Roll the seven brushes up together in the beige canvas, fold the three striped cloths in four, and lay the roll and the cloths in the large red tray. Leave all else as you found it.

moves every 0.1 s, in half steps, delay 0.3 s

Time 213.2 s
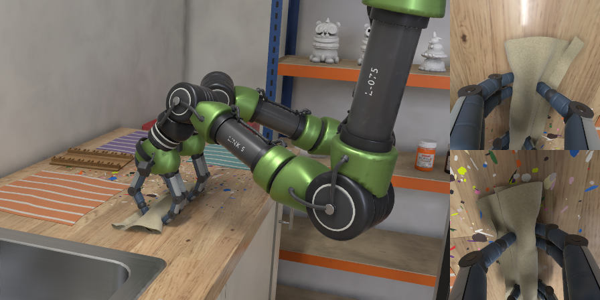C515 R481598521502600499595498470023t500479646i512518647m488519647e580564527 L471598490502600499405502530029t500524646i512478647m488477646e548564430

Ri500500499m500493499 Li500507499m500505500
Rt500504499i500494498m500495498 Lm500505500
R502504500502500500500t500507498i500492498m500494498 Li500506500m500506500
Li500506500m500506500
Rm500495498 Li500507499m500507499
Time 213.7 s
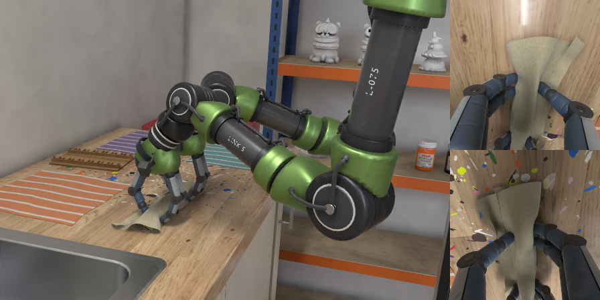C515 R482598521502600499595498470024t500476646i512517647m488516648e580564527 L471598490502600499405502530024t500525646i512484647m488483647e548564430

Li500508499m500508499
Rt500506498i500494498m500496498 Lt500496499i500504499m500504499
Rt500507498i500493498m500495498 Lt500490497i500507497m500507497
Rt500508498 Lt500485495i500510495m500511495
Rt500509498i500492497m500494498 Lt500483495i500511495m500513495
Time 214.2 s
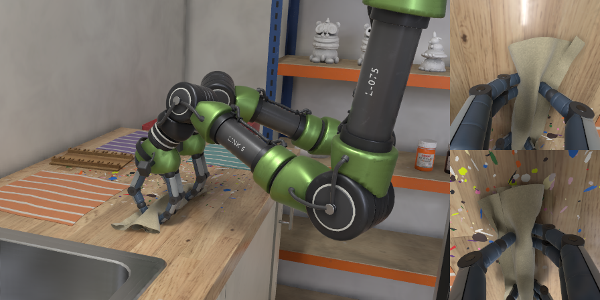C515 R481598521502600500595498470019t500478645i512515647m488513646e580564527 L471598490502600499405502530022t500526646i512488647m488486648e548564430

Ri500491497m500493498 Lt500488496i500509496m500510496
Rt500510497 Lt500495499i500505498m500506498
Rt500511496i500490496m500492497 Lt500499500i500502499m500503499
Rt500512496i500489496m500491497 Lt500500501i500502500
Rt500512496 Lt500499500
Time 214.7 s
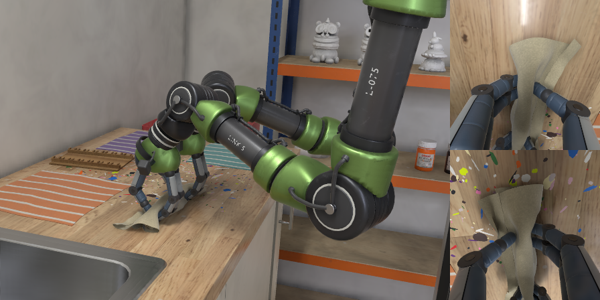C515 R481598521501600500595499470018t500478645i512515647m488513646e580564527 L471598491502600500405502530007t500517643i512493645m488491646e548564430

hold
hold
hold
R502504500 L502502500
R502502500
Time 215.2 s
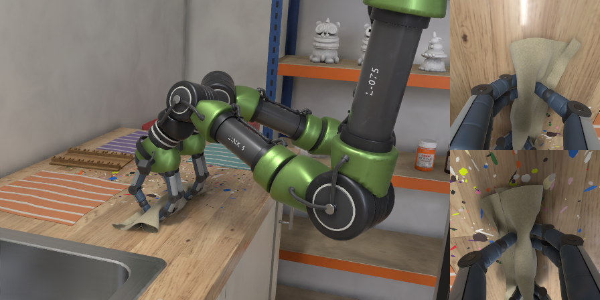C515 R481598521501600500595499470016t500480644i512513646m488512646e580564527 L471598491502600500405502530012t500520644i512491647m488490646e548564430

R502500500 L502500500
L502498500
R502498498
R504496498 L502496498
hold
